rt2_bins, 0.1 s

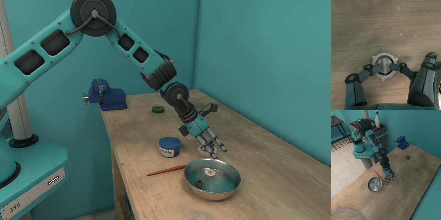R 511 427 31, 47 32 -83, 66 -75 8, 13, tips 0 -15 108, 19 82 112, 0 13 110, -19 84 111. Camera 654 -275 432, -37 85 -37, 91 41 3

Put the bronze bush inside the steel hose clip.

0 128 122 140 133 123 128 222 128 128 128 128 128 128 128 128 128 128 128 128
